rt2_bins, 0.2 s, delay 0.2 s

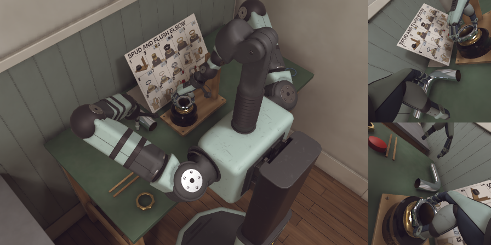R 456 -176 889, -1 1 -100, 73 68 0, 62, tips 11 3 105, 20 77 106, 6 78 105, -8 34 48. L 493 54 947, 0 0 -100, -82 58 0, 76, tips 13 5 105, 18 -84 105, 3 -84 105, -10 -84 102. Base. Camera -239 533 2013, 43 -44 -79, -72 -70 0

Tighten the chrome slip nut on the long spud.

0 128 129 127 127 129 89 106 128 128 128 128 128 128 128 128 128 128 129 128 128 128 128 128 128 128 14 128 128 128 128 128 128 128 128 128 128 128 128 128 128 128
